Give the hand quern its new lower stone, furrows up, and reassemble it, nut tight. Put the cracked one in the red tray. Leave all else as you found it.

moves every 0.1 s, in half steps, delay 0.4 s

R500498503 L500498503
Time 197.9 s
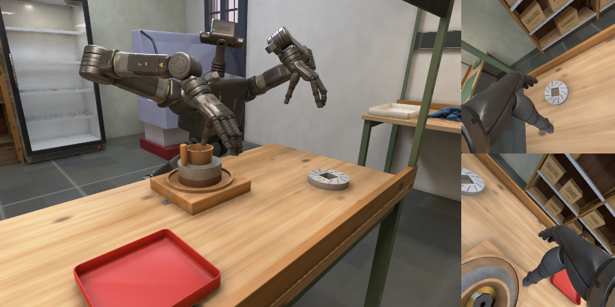C518 R496554430500600500581500441096t515488623i521606624m504606625r487607622l472604602e403504472 L563532488500600500419500558096t515512623i521394624m504394625r487393622l472396602e579501571

hold
Li501500500r500511501l500502501
R500496503 Li502500500m501500500r500542494l502524507
Li502500500m502500500r502563467l506554496
Lr503551448l507561468
Lr502523457l505538455
Ll501510466
Ll500499484
Lr500500498
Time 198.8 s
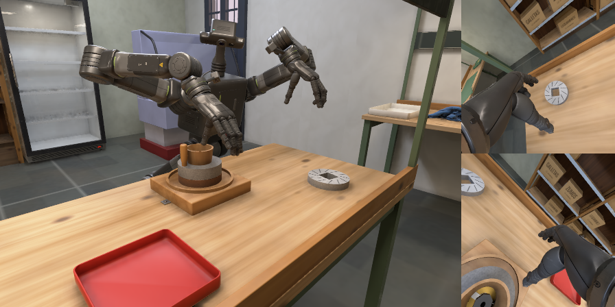C518 R496553430500600500581500441096t515488623i521606624m504606625r487607622l472604602e403504472 L563532488500600500419500558096t515512623i523394624m505394625r488450602l476438605e579501571

Lr500499496l501500496
Ri501500500r500489501l500498501 Lr500500498
Ri502500500m501500500r500458494l502476507 Lr500500498
Ri502500500m502500500r502437467l506446496 Lr500500499
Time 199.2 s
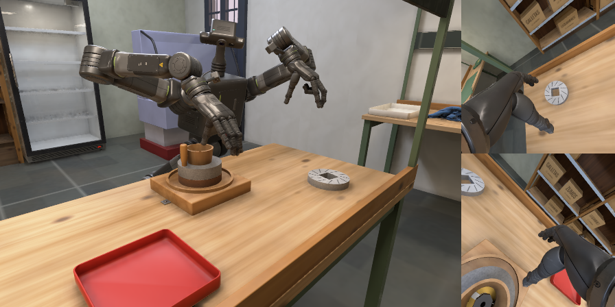C518 R496553430500600500581500441096t515488623i521606624m504606625r487607622l472604602e403504472 L563532488500600500419500558096t515512623i523394624m506394625r490461570l478461562e579501571

Rm502500500r503450448l507439468
Rr502477457l505462455
Rl501489465
Rl500500486
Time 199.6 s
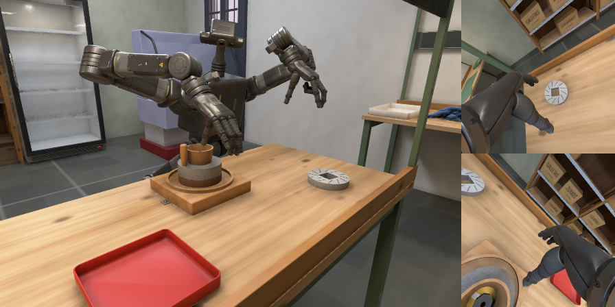C518 R496553430500600500581500441096t515488623i523605624m504606625r487577620l473589608e403504472 L563532488500600500419500558096t515512623i523394624m506394625r490460567l479461559e579501571

Rr500500498l500501494
Rr500500498 B499497499
Rr500500498 B497490496
Rr500500498 B495480492
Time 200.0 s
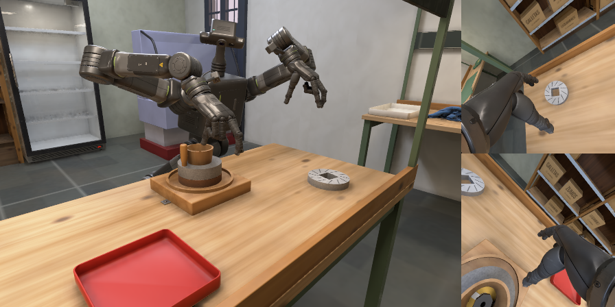C518 R496553430500600500581500441096t515488623i523606624m506606625r490539571l478538564e403504472 L563532488500600500419500558096t515512623i523394624m506394625r490460567l479461559e579501571

B492470489
Rr500500498 B490462486
Rr500501499 B488454483
Rr500501499 B486449480
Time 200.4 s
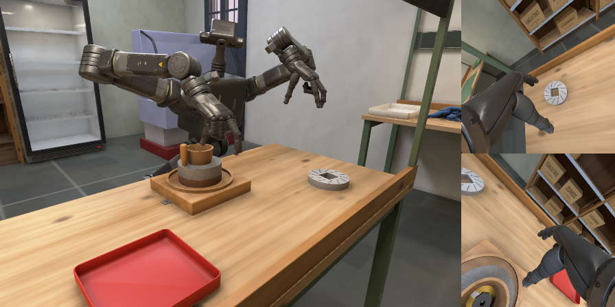C518 R492553428500600500580500441096t515488623i523606624m506606625r490539568l478539560e398504470 L559532485499600500420499559096t515512623i523394624m506394625r490460567l479461559e576501567

B485447480
B485445479
B486445479
B486448480
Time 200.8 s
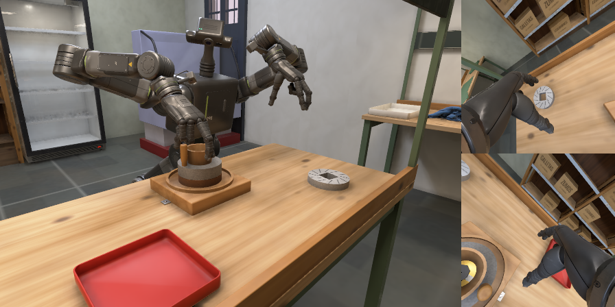C518 R472553416500600500578500437096t515488623i523606624m506606625r490540567l478539560e378504462 L541532470500600500422500563096t515512623i523394624m506394625r490460567l479461559e560501550

B487452482
B489458484
B491466487
B493474490
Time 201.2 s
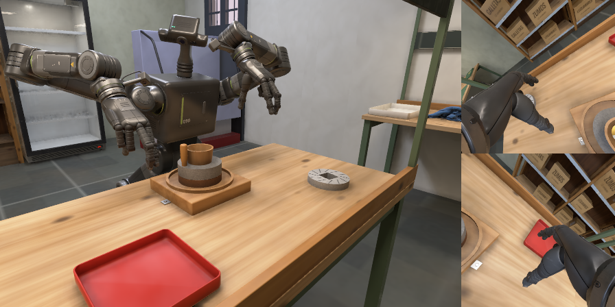C518 R442553401500600500574500432096t515488623i523606624m506606625r490540566l478539560e351504453 L515532451500600500426500568096t515512623i523394624m506394625r490460567l479461559e539501530

B496484494
B498493497
hold
hold
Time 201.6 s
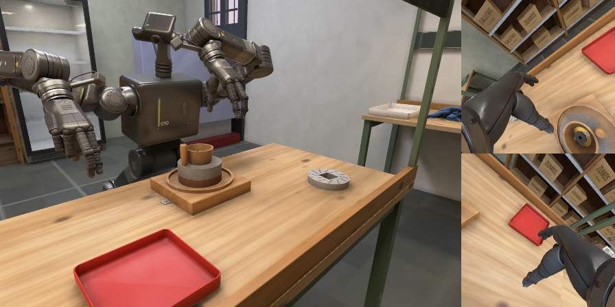C518 R420554392500600500571500429096t515488623i523606624m506606625r490540566l478539560e334504448 L495532438500600501429500571096t515512623i523394624m506394625r490460567l479461559e525501518

hold
hold
hold
hold
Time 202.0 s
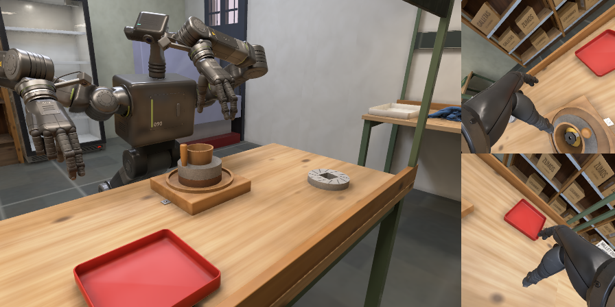C518 R417553391500600500570500429096t515488623i523606624m506606625r490540566l478539560e332504448 L492532437500600500430500571096t515512623i523394624m506394625r490460567l479461559e523501516

hold
hold
hold
hold
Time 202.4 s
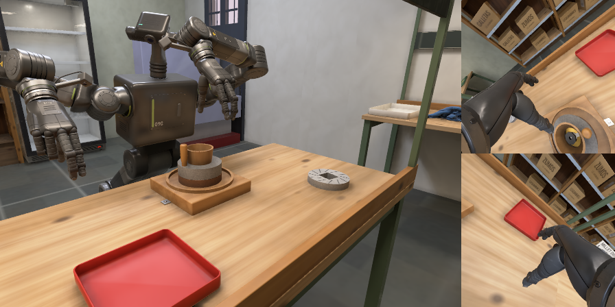C518 R416554391500600500570500429096t515488623i523606624m506606625r490540566l478539560e332504448 L491532436500600500430500571096t515512623i523394624m506394625r490460567l479461559e522501516

L511498500
L525496493
L542496490
L552496485
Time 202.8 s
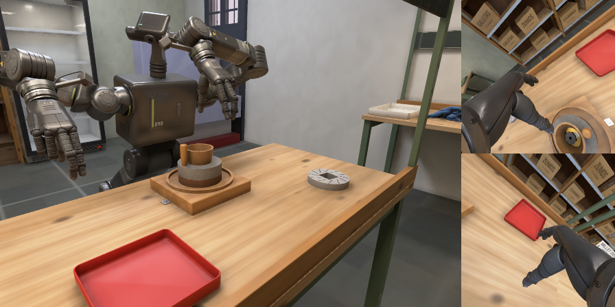C518 R416553391500600500570500429096t515488623i523606624m506606625r490540566l478539560e332504448 L492532436500600500430500571096t515512623i523394624m506394625r490460567l479461559e522501516

L553496486
L546496488
L535498491
L524502495
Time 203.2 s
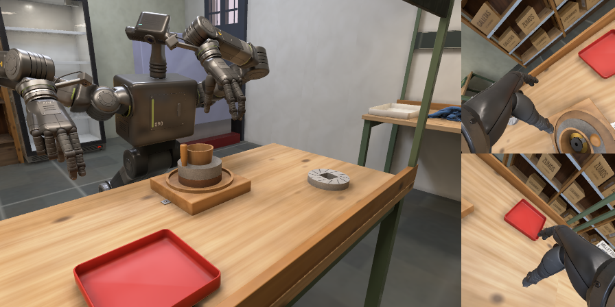C518 R416553391500600500570500429096t515488623i523606624m506606625r490540566l478539560e332504448 L499532434500600500430500571096t515512623i523394624m506394625r490460567l479461559e524502517

L513502498
hold
hold
hold
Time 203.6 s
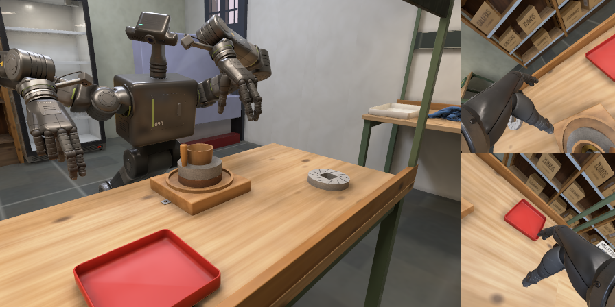C518 R416553391500600500570500429096t515488623i523606624m506606625r490540566l478539560e332504448 L507532431500600501430499571096t515512623i523394624m506394625r490460567l479461559e526504517

hold
L499496504
L500494506
L500494506
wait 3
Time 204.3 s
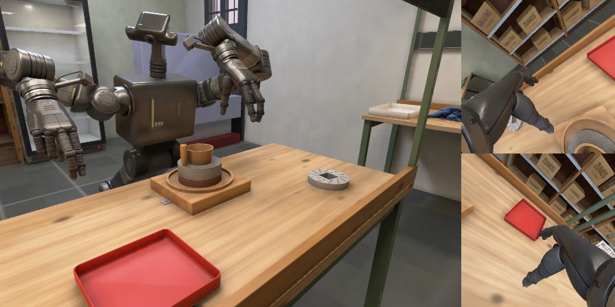C518 R416553391500600500570500429096t515488623i523606624m506606625r490540566l478539560e332504448 L507532431500600500430500571096t515512623i523394624m506394625r490460567l479461559e526504517

R502498504
R503502506503500497500e497516494
R506508508505500494500e491532489
R510512512508498491500e491548483
R519516518509496490500e493558478
R531520523512494490500e500574467
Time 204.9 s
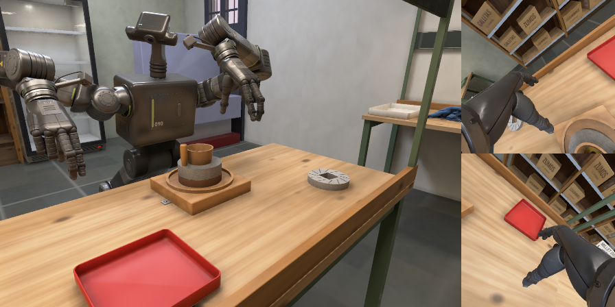C518 R416554391500600500570500429096t515488623i523606624m506606625r490540566l478539560e331505448 L508532431500600500430500571096t515512623i523394624m506394625r490460567l479461559e526504518

R544520527512492490500e510580460
R557518533512488490500e521584454
R570512540512484490500e533584446
R581504548511480491500
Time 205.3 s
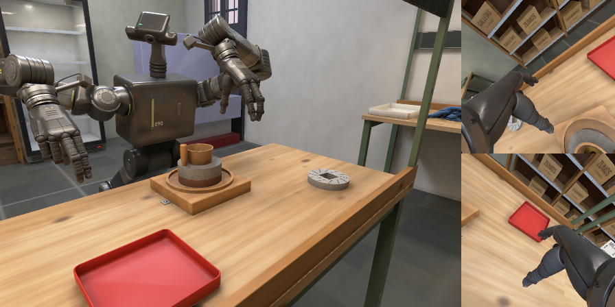C518 R420557394507600507571500430096t515488623i523606624m506606625r490540566l478539560e330517443 L507532431500600500430500571096t515512623i523394624m506394625r490460567l479461559e526504518

R593494556507476493500e570568436
R597486562503472497500e584554436
R596476567497470500500e595538438
R594470573493470502500e601520443 L499498504
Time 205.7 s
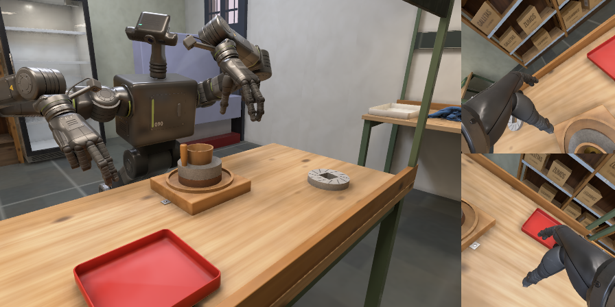C518 R432561401513598517578501437096t515488623i523606624m506606625r490540566l478539560e337534432 L507532431500600500430500571096t515512623i523394624m506394625r490460567l479461559e526504518

R585464573489472503500e601502452
R575460572485474505500e599484461
R564460570483476506500e595478468
R552464562482480505500e585472478
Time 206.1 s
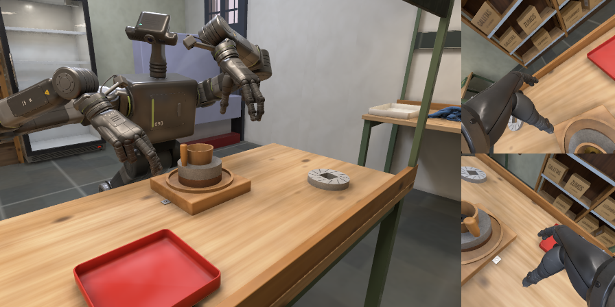C518 R452558413510597520589500454096t515488623i523606624m506606625r490540566l478539560e357542419 L508532431500600500430500571096t515512623i523394624m506394625r490460567l479461559e526504518

R543468553483484504500e573470486
R531472543486488503500e556472492
R521480533489490503500e542478495
R512486522492494503500
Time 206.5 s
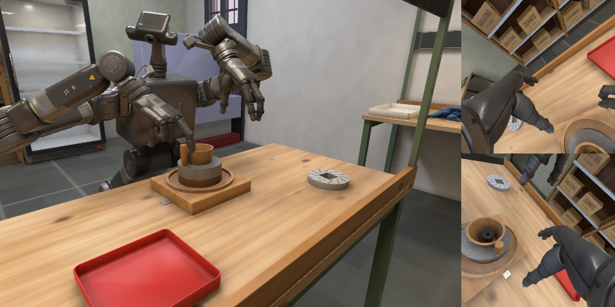C518 R467550427503599511596500471096t515488623i523606624m506606625r490540566l478539560e377538412 L507532431500600500430500571096t515512623i523394624m506394625r490460567l479461559e526504518

R503494511496498502500
R502496504
hold
R500498503
